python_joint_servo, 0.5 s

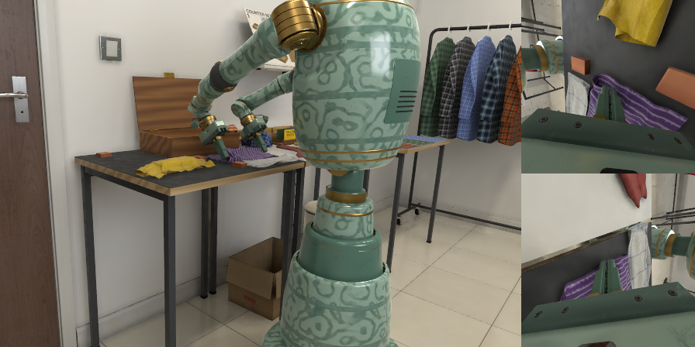R joints 77 -2 -125 21 -90 118 69, 465 -138 823, -62 0 -78, -78 -1 62, 2. L joints 71 -1 -90 28 140 -121 -20, 461 85 825, -59 -7 -81, 81 -2 -59, 2. Torso joints 357. Base. Camera -597 1108 1094, 64 -74 -22, -75 -66 4
right.servo_j([1.343, -0.027, -2.185, 0.372, -1.576, 2.066, 1.198])
right.gripper.move(0.002)
left.servo_j([1.240, -0.009, -1.567, 0.481, 2.448, -2.116, -0.354])
left.gripper.move(0.002)
torso.move(0.357)
base.move(0.000, 0.000, 0.000)

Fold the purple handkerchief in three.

right.servo_j([1.330, -0.055, -2.225, 0.302, -1.555, 2.097, 1.145])
right.gripper.move(0.007)
left.servo_j([1.241, -0.066, -1.562, 0.362, 2.446, -2.140, -0.409])
left.gripper.move(0.007)
